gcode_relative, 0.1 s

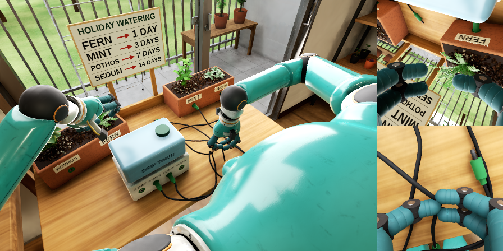R 350 -134 37, 9 -2 -100, -25 -97 0, 0, tips 0 -8 130, 12 3 131, -12 4 130. L 518 184 225, 56 -40 -72, 6 89 -45, 26, tips 0 22 130, 12 -21 130, -12 -21 130. Base. Camera 6 221 616, 61 -38 -70, -55 -83 -2

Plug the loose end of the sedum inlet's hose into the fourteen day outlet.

T1 G91 G1 X14.9 Y-4.1 Z8.8 A-1.0 B-3.1 C-1.3 S0.0
T2 G91 G1 X0.0 Y0.0 Z0.0 A0.0 B0.0 C0.0 S26.2
